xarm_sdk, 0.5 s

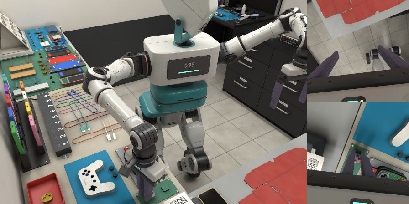R 580 -322 32, 0 -1 -100, -88 -47 0, 17. L 429 313 175, 0 0 -100, 0 -100 0, 128. Base. Camera 1082 -444 766, -78 23 -57, 28 96 0
right.set_servo_cartesian([580.1, -322.4, 31.9, 179.8, -0.3, -62.0])
right.set_gripper_position(116)
left.set_servo_cartesian([429.3, 313.2, 175.4, -180.0, 0.0, 0.0])
left.set_gripper_position(850)
base.move(0.0, 0.0, 0.0)

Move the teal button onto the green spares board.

right.set_servo_cartesian([579.9, -322.7, 62.0, 180.0, -0.1, -62.0])
right.set_gripper_position(96)
left.set_servo_cartesian([429.3, 313.0, 175.5, -180.0, 0.0, 0.0])
base.move(-0.1, 0.0, 0.0)
